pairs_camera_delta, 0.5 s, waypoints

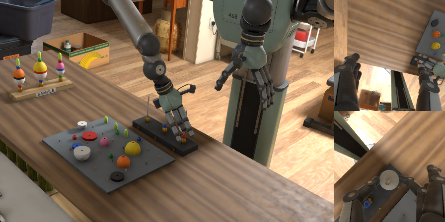R 60 47 1523, 43 79 43, 2 47 -88, 39, tips 0 -30 145, 23 87 141, 0 27 147, -23 87 140. L 209 -48 1199, -8 88 47, -82 -32 47, 126, tips 0 76 145, 23 -74 147, 0 -74 147, -23 -74 147. Base. Camera 844, 8 -88 -46

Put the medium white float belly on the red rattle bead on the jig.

R: position x=-1 y=+9 z=+5 rotation rx=-0.1 ry=+0.0 rz=+0.1 grip=-15 thumb thumb_x=+0 thumb_y=+1 thumb_z=-1 index index_x=+0 index_y=+0 index_z=+0 middle middle_x=+0 middle_y=-2 middle_z=-1 ring ring_x=+0 ring_y=+0 ring_z=+0 | L: position x=+0 y=+0 z=+0 | base forward=+0 left=+0 turn_left=+0.0
